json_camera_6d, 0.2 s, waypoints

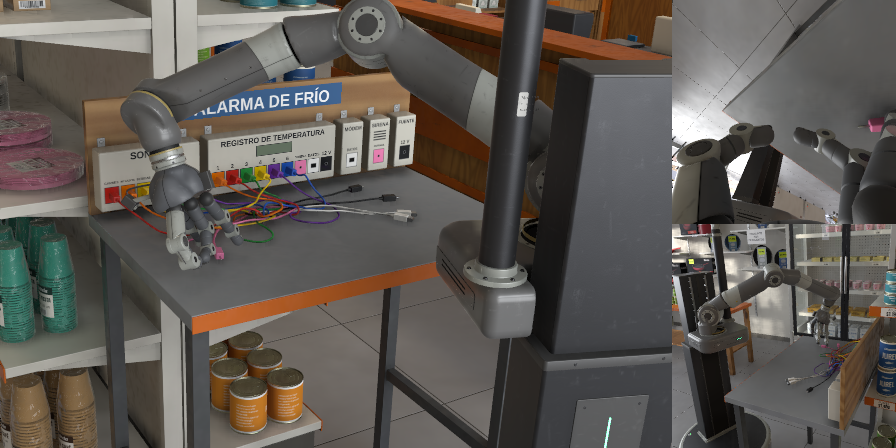R -233 69 1583, 29 95 11, 21 -18 96, 22, tips 0 -24 158, 30 125 157, 0 22 160, -30 124 157. Camera 687, 4 -93 -36
{"arm": {"position": [-0.233, 0.069, 1.583], "rotation": [-0.935, 0.250, 0.251, 0.210, -0.179, 0.961], "gripper": 0.022, "thumb": [0.000, -0.024, 0.158], "index": [0.030, 0.125, 0.157], "middle": [0.000, 0.022, 0.160], "ring": [-0.030, 0.124, 0.157]}}

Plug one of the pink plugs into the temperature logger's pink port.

{"arm": {"position": [-0.229, 0.047, 1.579], "rotation": [-0.933, 0.259, 0.248, 0.206, -0.179, 0.962], "gripper": 0.023, "thumb": [0.000, -0.025, 0.158], "index": [0.030, 0.125, 0.157], "middle": [0.000, 0.022, 0.160], "ring": [-0.030, 0.124, 0.157]}}
